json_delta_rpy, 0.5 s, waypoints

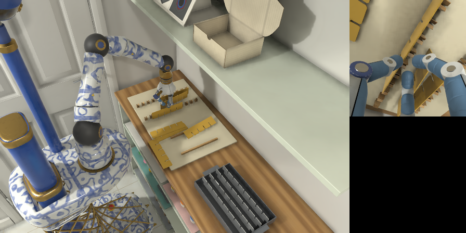R 505 93 79, -1 1 -100, 16 99 1, 16, tips 0 -16 147, 14 8 147, -14 8 146. Base. Camera -113 -831 1126, 41 56 -72, 80 -60 -1

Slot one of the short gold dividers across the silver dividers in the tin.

{"arm": {"position": {"x": -1.4, "y": -0.5, "z": -25.4}, "rotation": {"roll": 0.0, "pitch": -0.1, "yaw": 0.0}, "index": {"index_x": 0.3, "index_y": 0.1, "index_z": 0.1}, "middle": {"middle_x": 0.3, "middle_y": 0.0, "middle_z": 0.9}}, "base": {"forward": 0.0, "left": -0.1, "turn_left": 0.0}}
